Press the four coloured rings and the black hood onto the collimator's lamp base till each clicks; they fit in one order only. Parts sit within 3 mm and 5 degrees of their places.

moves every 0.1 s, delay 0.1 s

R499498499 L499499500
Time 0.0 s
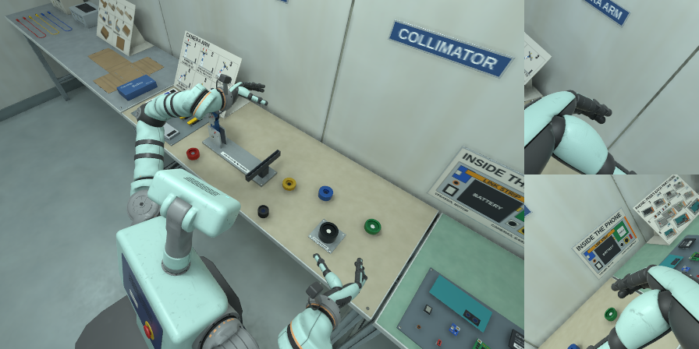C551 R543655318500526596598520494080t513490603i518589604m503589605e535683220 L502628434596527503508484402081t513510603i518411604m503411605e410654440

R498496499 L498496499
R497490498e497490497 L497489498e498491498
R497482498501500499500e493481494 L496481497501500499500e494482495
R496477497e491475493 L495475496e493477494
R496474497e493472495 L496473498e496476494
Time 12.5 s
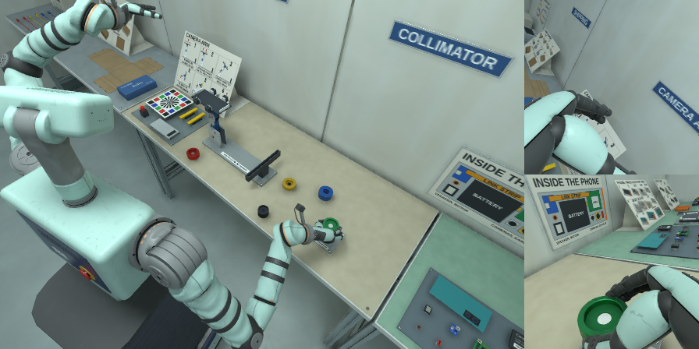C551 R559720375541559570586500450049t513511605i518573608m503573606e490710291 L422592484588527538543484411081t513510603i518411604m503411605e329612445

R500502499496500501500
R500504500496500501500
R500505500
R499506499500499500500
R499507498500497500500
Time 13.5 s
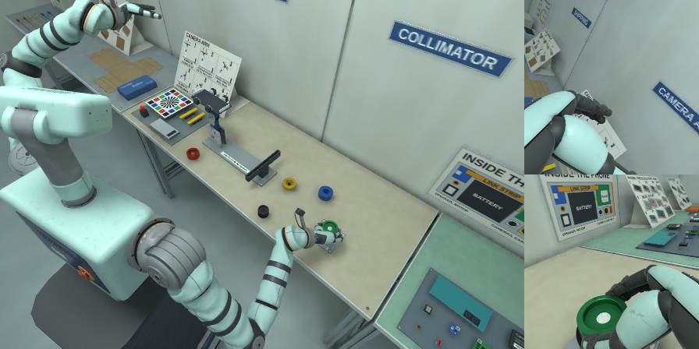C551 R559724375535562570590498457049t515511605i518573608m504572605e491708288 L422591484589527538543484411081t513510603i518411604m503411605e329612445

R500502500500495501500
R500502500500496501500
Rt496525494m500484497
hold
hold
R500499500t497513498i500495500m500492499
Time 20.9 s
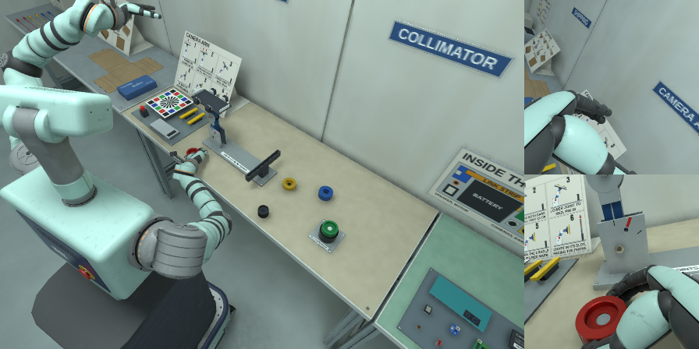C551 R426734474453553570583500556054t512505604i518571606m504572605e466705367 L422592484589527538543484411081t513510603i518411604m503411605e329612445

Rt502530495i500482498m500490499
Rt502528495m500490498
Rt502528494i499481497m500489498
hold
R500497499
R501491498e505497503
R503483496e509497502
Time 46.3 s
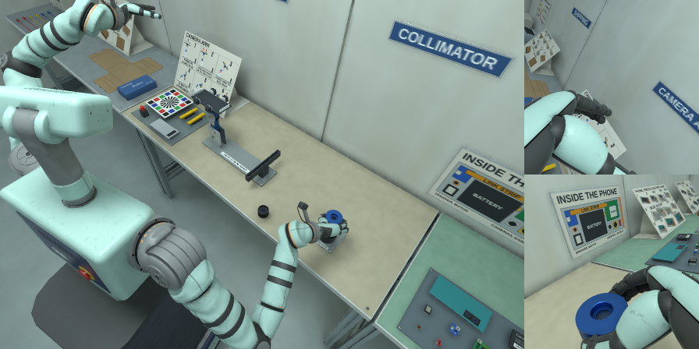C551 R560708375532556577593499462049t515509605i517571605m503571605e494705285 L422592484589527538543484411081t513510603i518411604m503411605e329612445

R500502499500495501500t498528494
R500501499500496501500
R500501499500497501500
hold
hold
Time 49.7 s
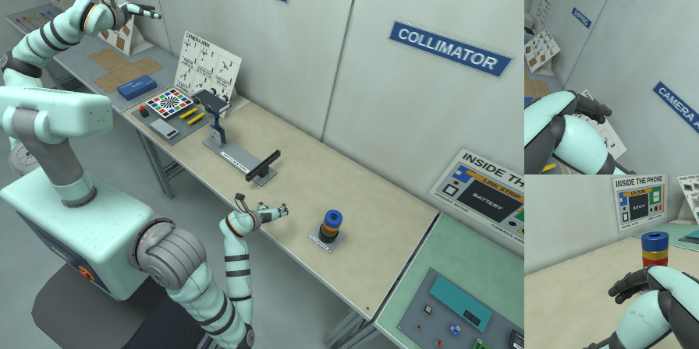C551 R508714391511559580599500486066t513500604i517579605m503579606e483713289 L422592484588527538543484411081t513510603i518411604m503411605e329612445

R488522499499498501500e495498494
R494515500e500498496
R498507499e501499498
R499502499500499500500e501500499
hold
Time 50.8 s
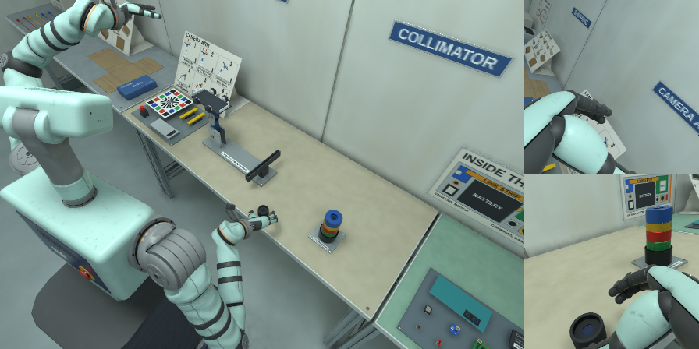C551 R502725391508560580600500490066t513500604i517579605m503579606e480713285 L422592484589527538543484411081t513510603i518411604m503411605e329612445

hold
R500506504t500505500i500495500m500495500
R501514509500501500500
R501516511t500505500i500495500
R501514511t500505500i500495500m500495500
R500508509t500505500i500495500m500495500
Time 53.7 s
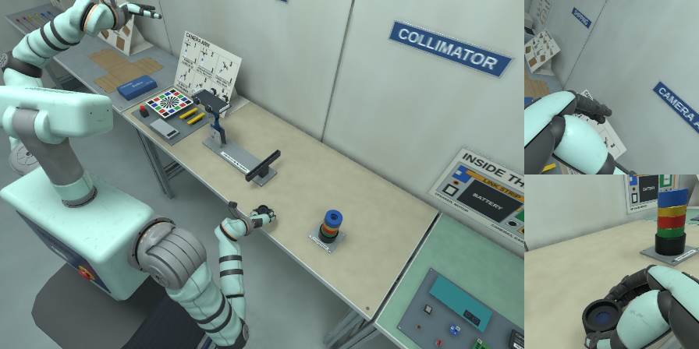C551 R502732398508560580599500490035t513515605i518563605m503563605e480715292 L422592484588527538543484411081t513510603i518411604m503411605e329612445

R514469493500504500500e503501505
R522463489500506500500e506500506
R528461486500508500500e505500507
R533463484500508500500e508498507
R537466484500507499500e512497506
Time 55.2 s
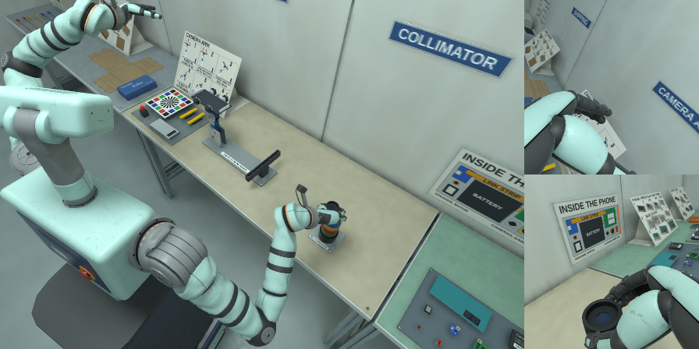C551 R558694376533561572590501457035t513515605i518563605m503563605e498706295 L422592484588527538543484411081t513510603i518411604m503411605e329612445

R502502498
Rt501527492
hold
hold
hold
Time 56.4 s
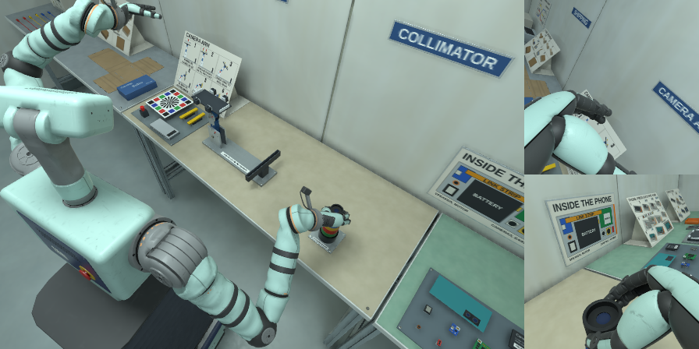C551 R560697375535562570590499456035t512515604i518562605m503563605e498706294 L422592484588527538543484411081t513510603i518411604m503411605e329612445

R499506499500499501500
R499505499500497500500
R499503499500496500500
R500502499500496500500
R500502499500495500500
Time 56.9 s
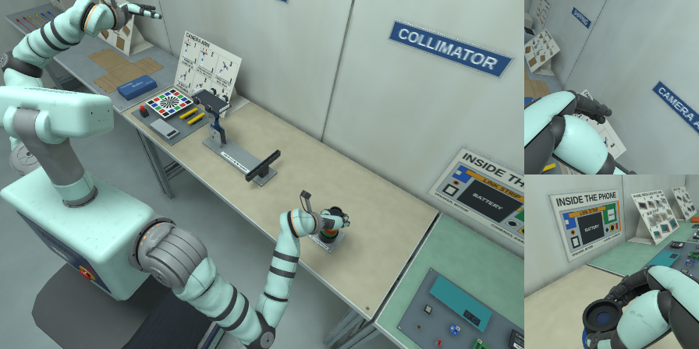C551 R560700375532562571592499460035t513515604i518563605m503563605e497706292 L422592484588527538543484411081t513510603i518411604m503411605e329612445

R500502499500495500500
R500502500500496500500
R500502500500495501500
R500501500500496501500
R499501500
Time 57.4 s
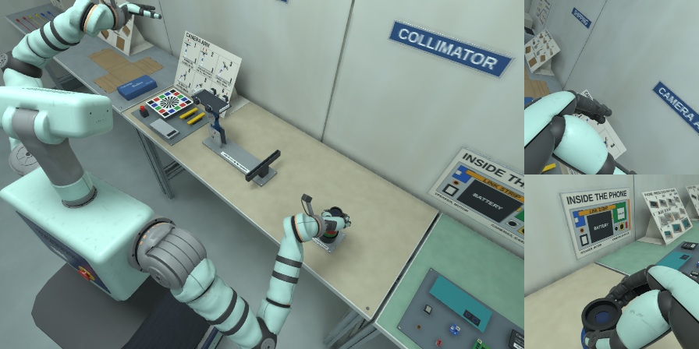C551 R560701375526562574595499467035t515514605i518562605m504562605e498703288 L422592484589527538543484411081t513510603i518411604m503411605e329612445

R499502500
Rt498528492m500490498
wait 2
R499499500t498514497i500491498m500495499
R499498500t501500500i500499500m500499500
Rt500499500i500501500m500501500
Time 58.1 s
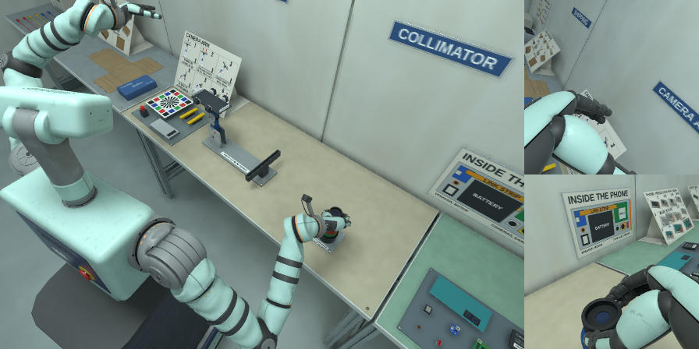C551 R560701375526562574595499468036t515514605i517563605m504563605e498703287 L422592484588527538543484411081t513510603i518411604m503411605e329612445

Rt500499500i500502500m500502500
Rt500499500i500502500m500502500
Rt500498500i500502500m500503500
Rt499492500i500509500m500509500
Rt498488500i500514501m500513500
R499495498t498485500i500517501m500516500
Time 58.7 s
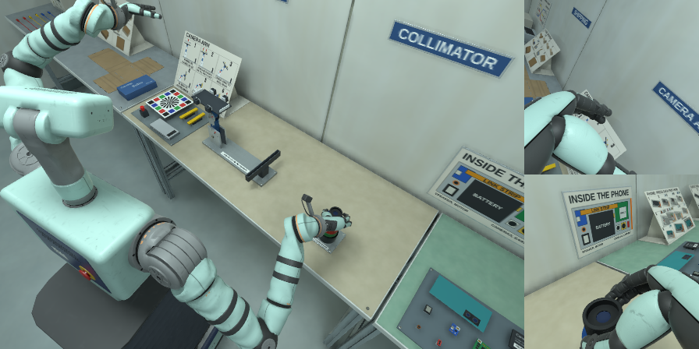C551 R560701375525562574595500468049t515508605i518570605m503570605e499703287 L422592484588527538543484411081t513510603i518411604m503411605e329612445

R498491495t499484499i500514500m500517500
R496484491t499488498i500510498
R495479486
R497480476
R499484465m500501500e492486470
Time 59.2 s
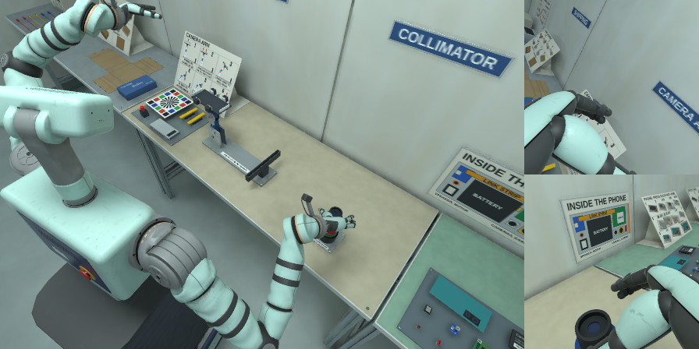C551 R559694370525562574595500468080t513490603i518588604m503589606e499701285 L422592484588527538543484411081t513510603i518411604m503411605e329612445

R500488458
R501491455
R502493459
R502494466
R501496476
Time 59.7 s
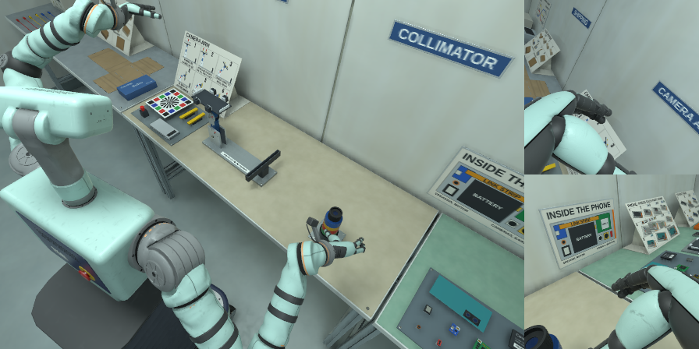C551 R560689348525562574595500469080t513489603i518589604m503589606e490694267 L422591484589527538543484411081t513510603i518411604m503411605e329612445

R500498484
R500498492
hold
R499499499
hold
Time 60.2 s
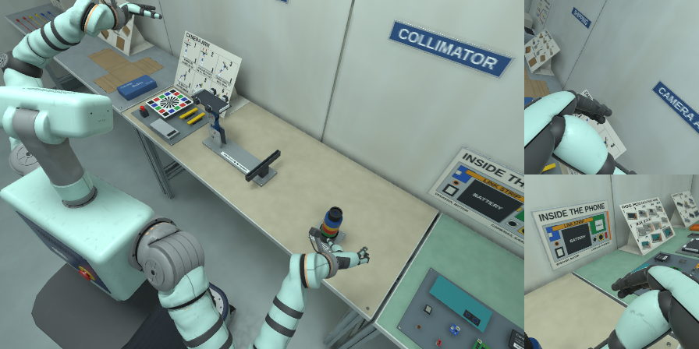C551 R560688342525562574595500468080t513489603i518589604m503589606e486691262 L422592484588527538543484411081t513510603i518411604m503411605e329612445

hold
hold
hold
hold
hold
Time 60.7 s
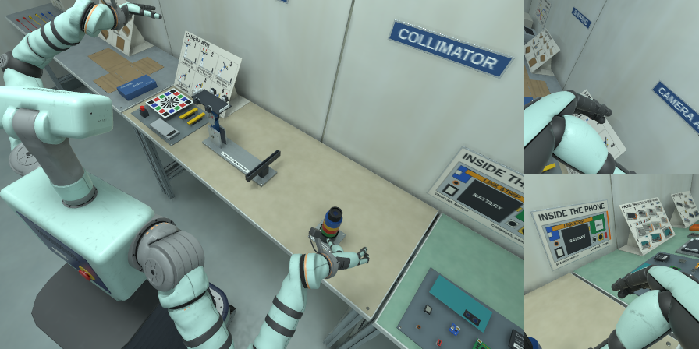C551 R560688342525562574595500468080t513489603i518589604m503589606e485692262 L422592484588527538543484411081t513510603i518411604m503411605e329612445

hold
hold
hold
hold
hold
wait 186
done
